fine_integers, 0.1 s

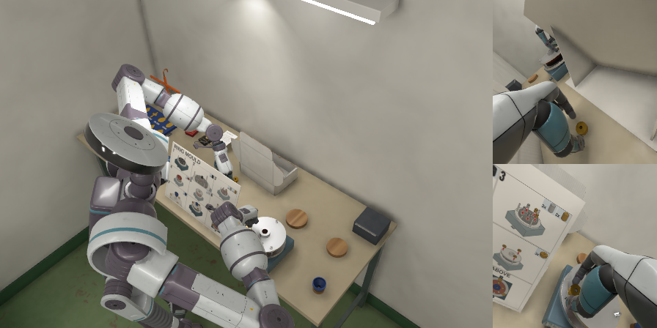R 401 128 935, 0 1 -100, 77 64 1, 14, tips 23 34 153, 24 82 154, 9 55 87. L 315 477 845, 0 0 -100, -42 91 0, 25, tips 21 -26 153, 22 -89 155, 9 -54 93. Base. Camera 388 -938 2440, 2 69 -72, 100 -7 -4
40070,12787,93467,-13266,-28428,-210,1410,2253,3411,15306,2427,8179,15384,856,5543,8671,31516,47693,84534,6798,-30661,1,2509,2107,-2637,15321,2209,-8946,15498,885,-5426,9322,0,0,0

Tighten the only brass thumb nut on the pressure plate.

40214,12627,93397,-13334,-28403,-197,1818,2093,3136,15300,2366,8460,15440,855,5541,8595,31546,47639,84524,6796,-30653,-15,2526,2124,-2674,15322,2197,-8960,15495,881,-5380,9307,12,-17,-4
